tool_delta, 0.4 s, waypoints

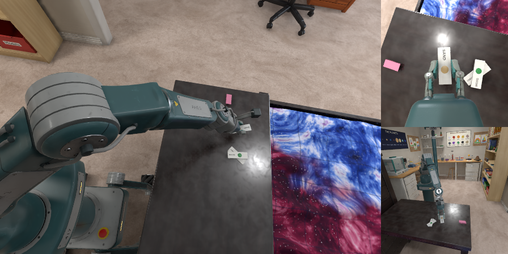R 230 630 273, 66 74 15, 19 2 -98, 25. Camera 696, 6 92 39, 100 -7 0

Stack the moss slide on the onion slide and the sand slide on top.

R492521497481498518475
